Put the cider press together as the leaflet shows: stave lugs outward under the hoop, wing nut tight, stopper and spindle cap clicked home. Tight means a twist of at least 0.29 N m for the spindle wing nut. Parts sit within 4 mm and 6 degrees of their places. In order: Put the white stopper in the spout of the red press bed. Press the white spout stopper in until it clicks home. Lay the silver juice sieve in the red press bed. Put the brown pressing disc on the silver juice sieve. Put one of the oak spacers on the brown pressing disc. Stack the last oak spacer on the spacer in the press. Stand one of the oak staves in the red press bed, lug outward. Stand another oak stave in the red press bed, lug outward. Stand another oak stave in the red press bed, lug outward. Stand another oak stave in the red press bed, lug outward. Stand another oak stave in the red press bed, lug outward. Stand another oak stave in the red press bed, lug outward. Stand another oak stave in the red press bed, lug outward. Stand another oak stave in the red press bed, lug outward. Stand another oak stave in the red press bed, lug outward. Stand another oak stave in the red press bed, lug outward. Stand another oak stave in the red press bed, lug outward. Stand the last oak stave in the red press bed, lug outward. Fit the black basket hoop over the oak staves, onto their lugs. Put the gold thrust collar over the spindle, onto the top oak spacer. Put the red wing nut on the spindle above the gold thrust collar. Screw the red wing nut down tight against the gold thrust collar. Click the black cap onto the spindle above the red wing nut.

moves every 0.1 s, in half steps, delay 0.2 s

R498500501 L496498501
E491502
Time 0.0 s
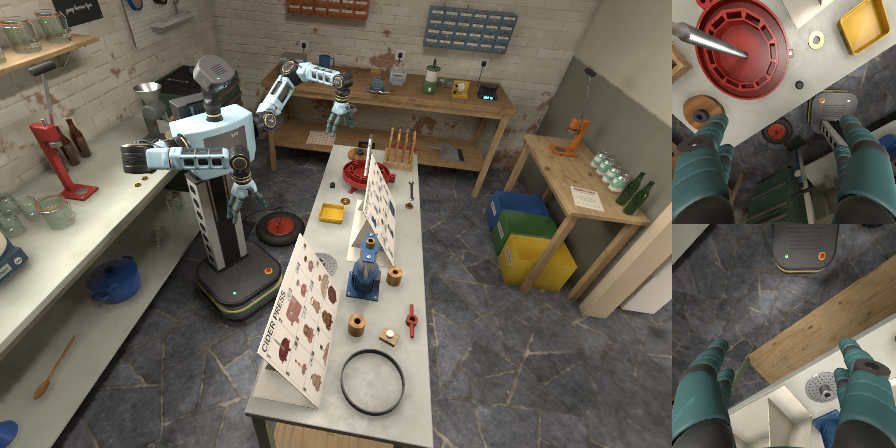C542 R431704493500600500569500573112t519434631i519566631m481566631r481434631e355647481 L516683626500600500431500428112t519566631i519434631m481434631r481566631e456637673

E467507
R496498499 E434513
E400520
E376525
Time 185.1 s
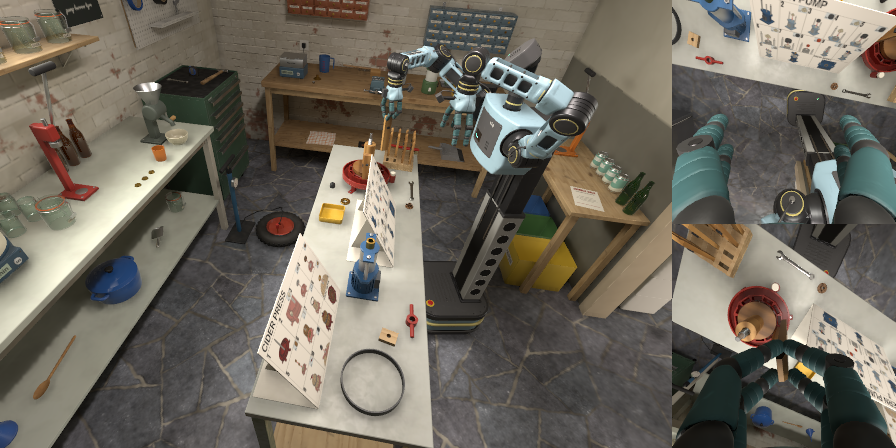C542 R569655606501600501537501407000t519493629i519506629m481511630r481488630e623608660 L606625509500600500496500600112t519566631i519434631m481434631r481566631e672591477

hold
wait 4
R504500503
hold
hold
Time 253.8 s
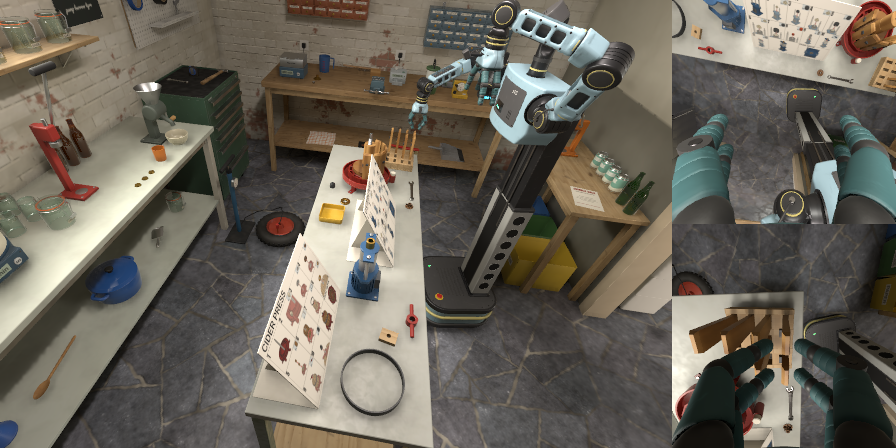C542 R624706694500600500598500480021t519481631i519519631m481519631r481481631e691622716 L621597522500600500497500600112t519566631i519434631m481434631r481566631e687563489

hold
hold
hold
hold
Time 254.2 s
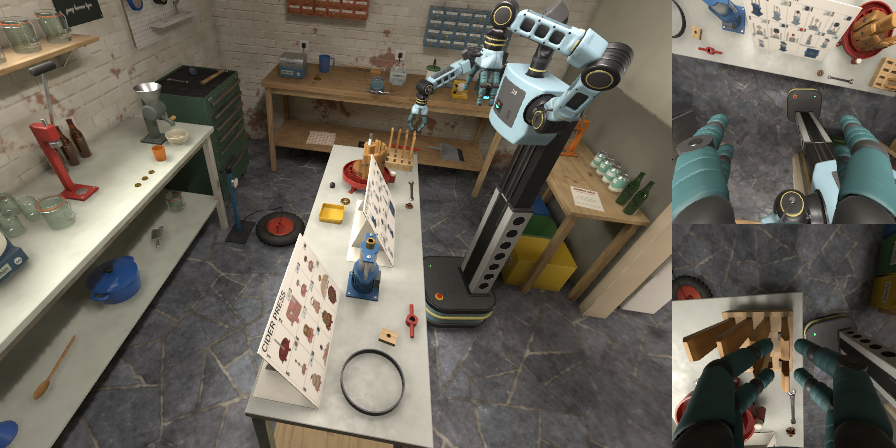C542 R624707694500600500598500480021t519481631i519519631m481519631r481481631e691622716 L621597522500600500497500600112t519566631i519434631m481434631r481566631e687563489

hold
hold
R504514498500502500500
R505530497
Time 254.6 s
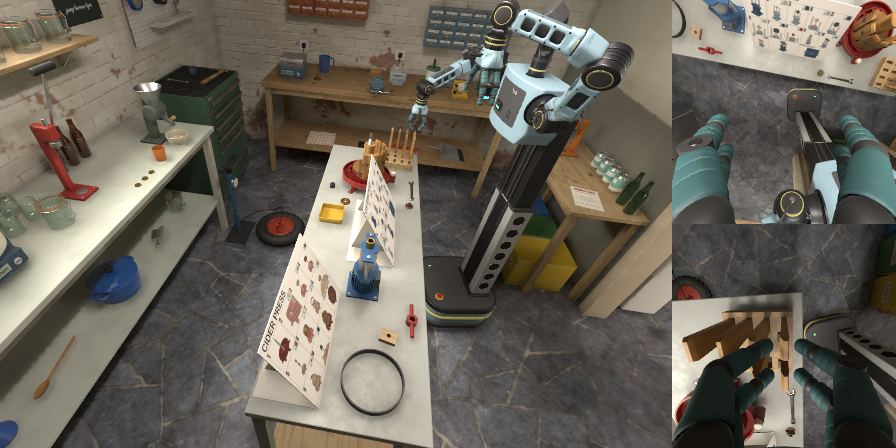C542 R624707694500600500598500480021t519481631i519519631m481519631r481481631e691622716 L621597522500600500497500600112t519566631i519434631m481434631r481566631e687563489

R506540499
R502540499498500501500
R502526499
R502512499
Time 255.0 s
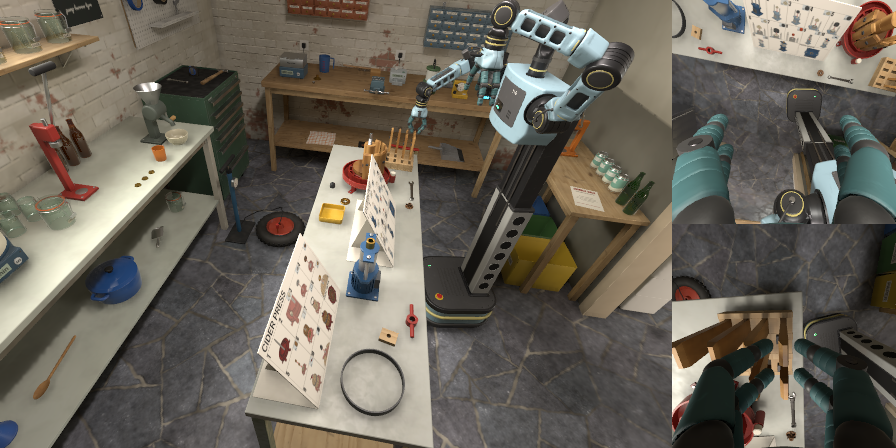C542 R624712694500600500598500479021t519481631i519519631m481519631r481481631e687622716 L621597522500600500497500600112t519566631i519434631m481434631r481566631e687563489

hold
hold
hold
Rt500505500i500495500m500495500r500505500
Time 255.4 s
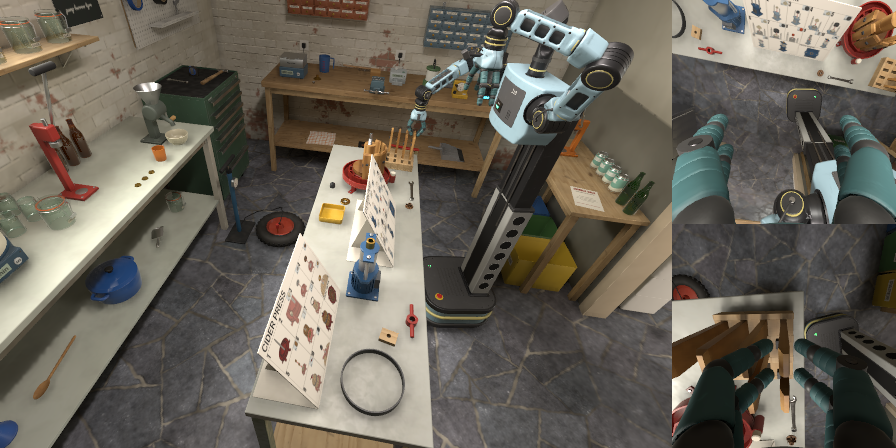C542 R624714694500600500598500479021t519481631i519519631m481519631r481481631e687622716 L621597522500600500497500600112t519566631i519434631m481434631r481566631e687563489

hold
Rt500505500i500495500m500495500r500505500
Rt500505500i500495500m500495500r500505500
Rt500505500i500495500m500495500r500505500
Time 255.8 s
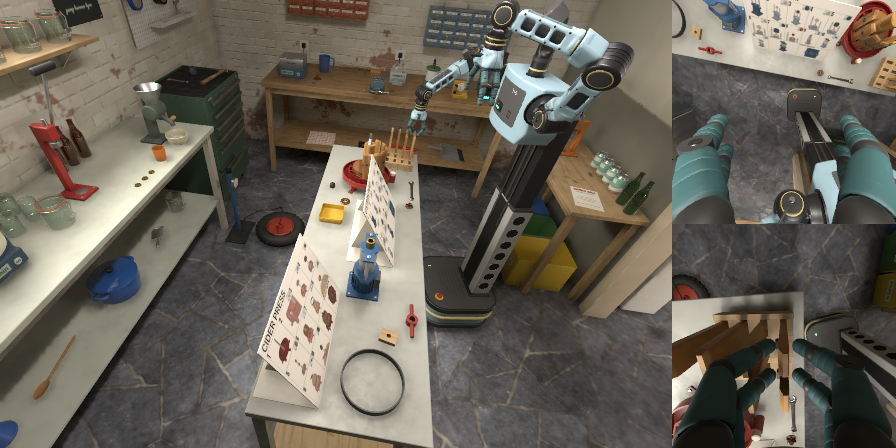C542 R624714694500600500598500479015t519485631i519516631m481516631r481484631e687622716 L621597522500600500497500600112t519566631i519434631m481434631r481566631e687563489

Rt500501500i500499500m500495500r500505500
Rt500503499i500496499m500496499r500503499
Rt500506497i500491496m500492496r500507496
Rt500509496i500486494m500487494r500512494
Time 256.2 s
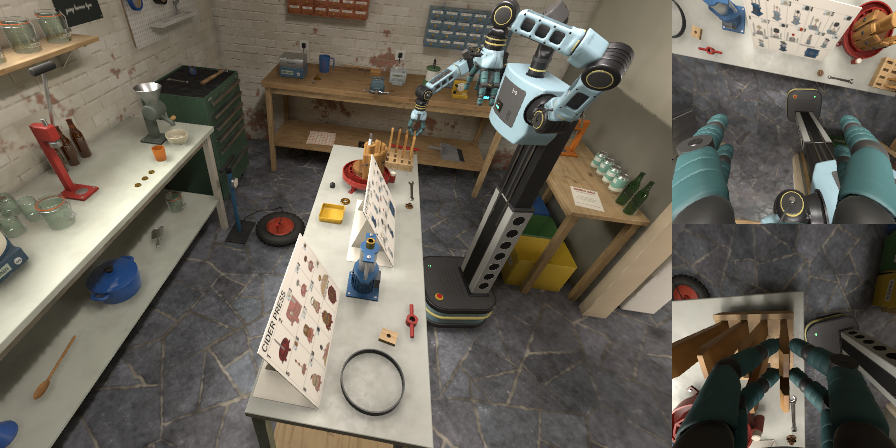C542 R624714694500600500598500479010t519488632i519513632m481512632r481488632e687622716 L621597522500600500497500600112t519566631i519434631m481434631r481566631e687563489

Rt500509496i500486494m500487494r500513494
R501494497
R503476496
R504452498
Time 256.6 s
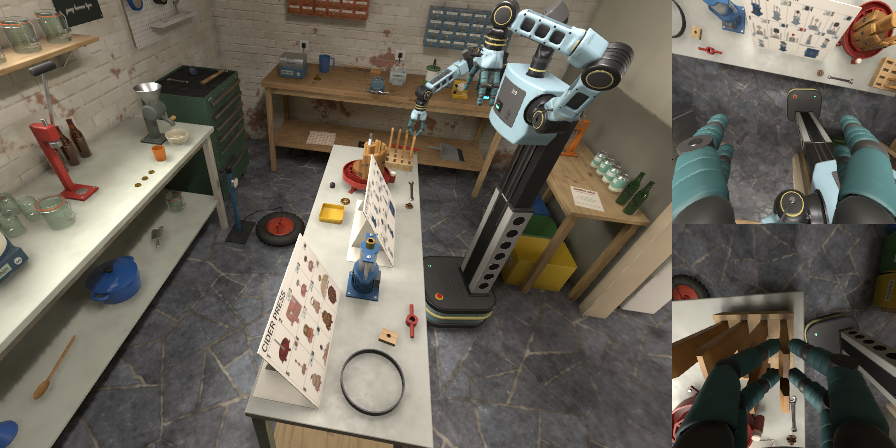C542 R624714694500600500598500479007t519489631i519512631m481511631r481489631e687622716 L621597522500600500497500600112t519566631i519434631m481434631r481566631e687563489

R504418498500494500500
R502390499500488500500
R501362497500478500500
R501344497502470499500
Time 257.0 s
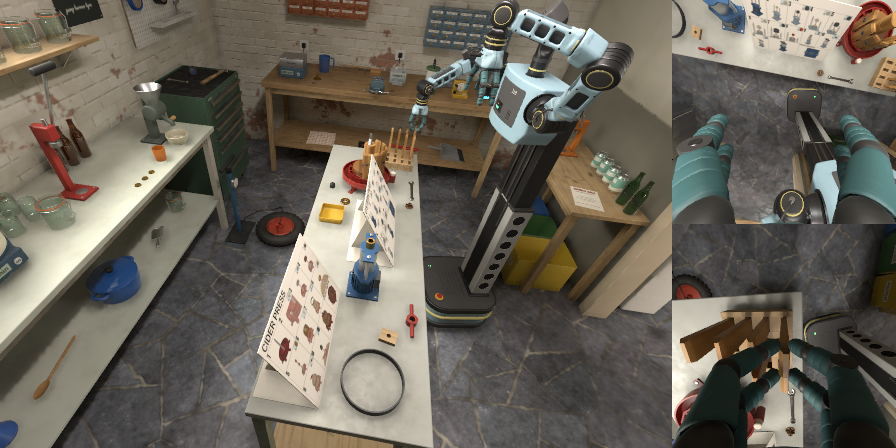C542 R624705694500600500598500481007t519489631i519512631m481511631r481489631e691622717 L621597522500600500497500600112t519566631i519434631m481434631r481566631e687563489

R498334496501464497500
R492332493501462497500
R471338483499460498500
R447348470499456498500
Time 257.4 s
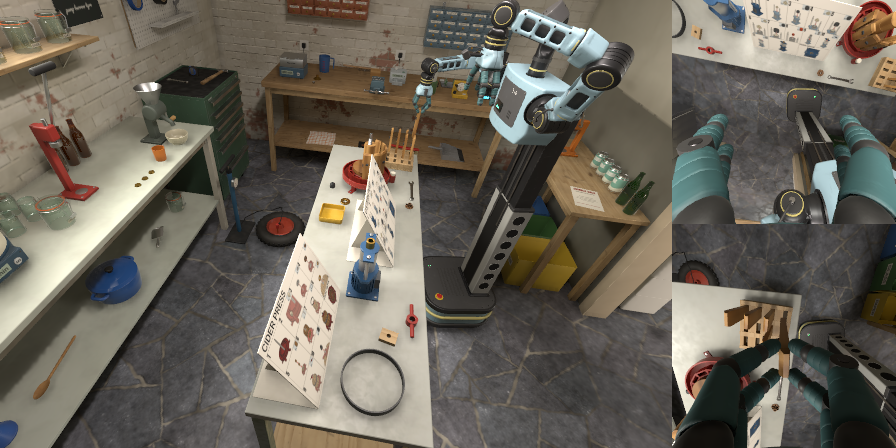C542 R623674694499600500600501502007t519489631i519512631m481511631r481489631e696621716 L621597522500600500497500600112t519566631i519434631m481434631r481566631e687563489

R416372452501454497500
R389398439501454497500
R370428426501456497500
R358452421500460500500e352444439
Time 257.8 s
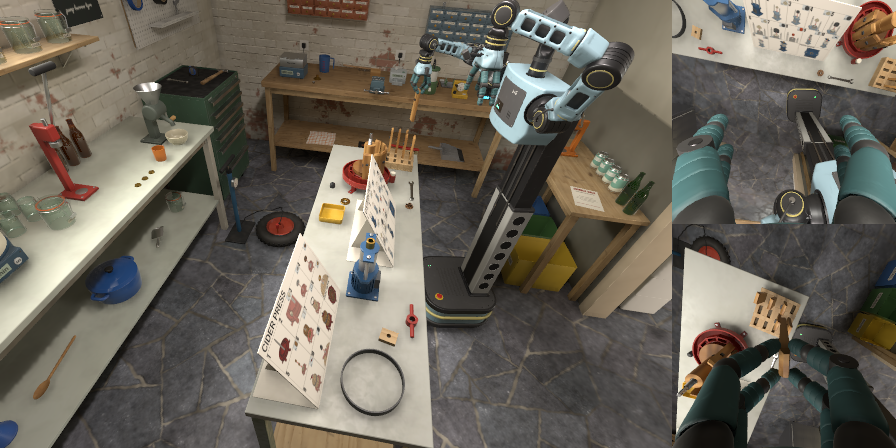C542 R613652689500600500597500525007t519489631i519512631m481511631r481489631e685616716 L621597522500600500497500600112t519566631i519434631m481434631r481566631e687563489

R355468418501462502500e359448422
R355476418499464503500
R357478419499464503500
R364482422500466504500
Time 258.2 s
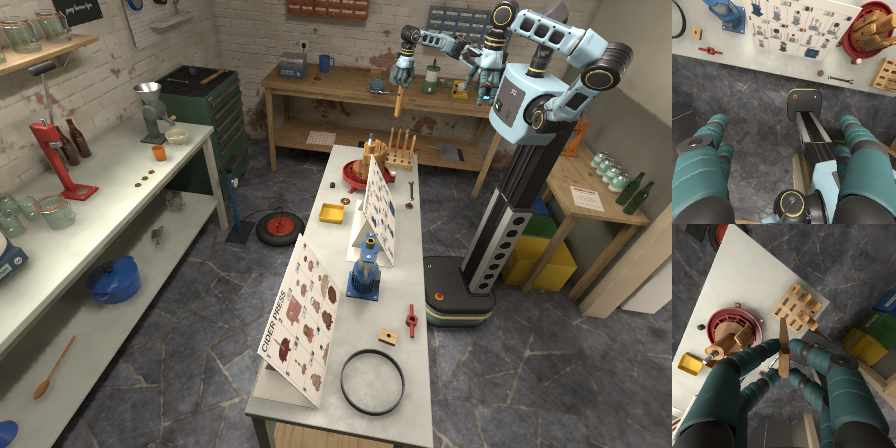C542 R584643674502600500587498550007t519489631i519512631m481511631r481489631e653605702 L621597522500600500497500600112t519566631i519434631m481434631r481566631e687563489

R389486437502472504500
R419490453502480504500
R455494473
R483496488
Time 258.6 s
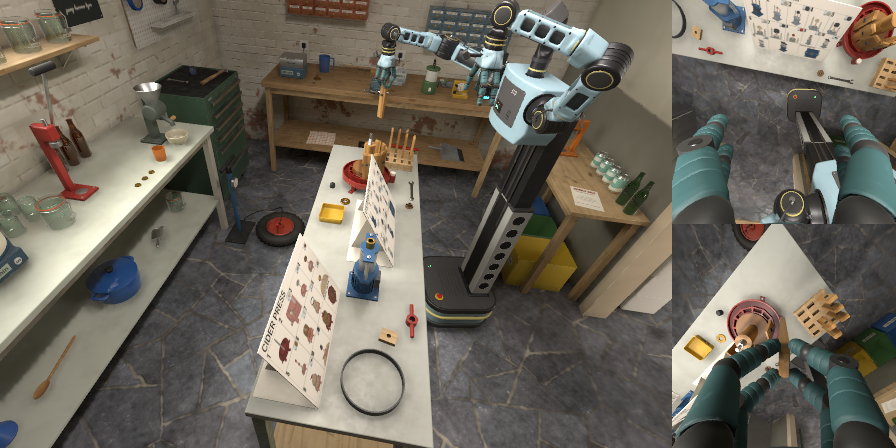C542 R563641662503600500576498564007t519489631i519512631m481511631r481489631e635601682 L621597522500600500497500600112t519566631i519434631m481434631r481566631e687563489

R499498498500498504500
hold
hold
hold
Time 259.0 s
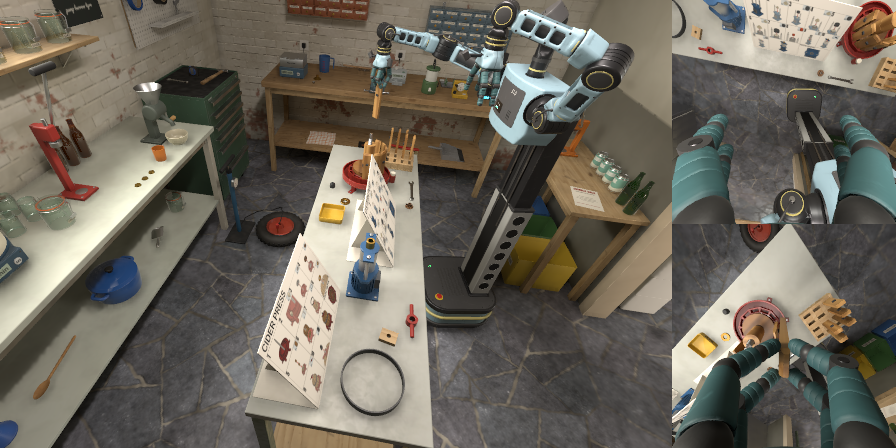C542 R561640661501600500575499566007t519489631i519512631m481511631r481489631e633601679 L622597522500600500497500600112t519566631i519434631m481434631r481566631e687563489

hold
R501500497
hold
R504500500
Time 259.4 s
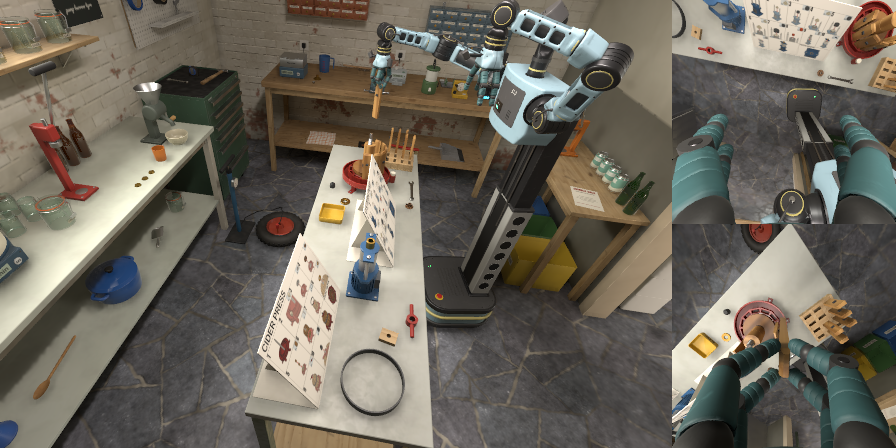C542 R560640661501600500575499566007t519489631i519512631m481511631r481489631e633601679 L621597522500600500497500600112t519566631i519434631m481434631r481566631e687563489

hold
hold
Rt500507497i500486493
hold
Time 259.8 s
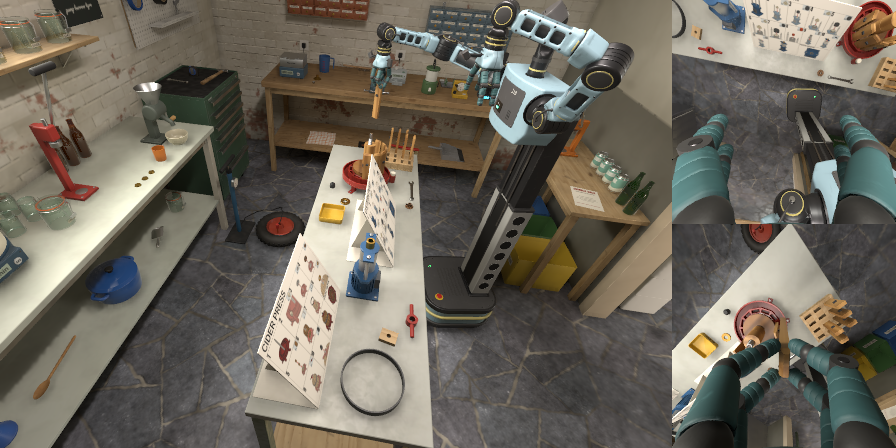C542 R560640661501600500575499566007t519489631i519512631m481511631r481489631e633601679 L621597522500600500497500600112t519566631i519434631m481434631r481566631e687563489

B503503504
B512510516
B524520530
B533529542
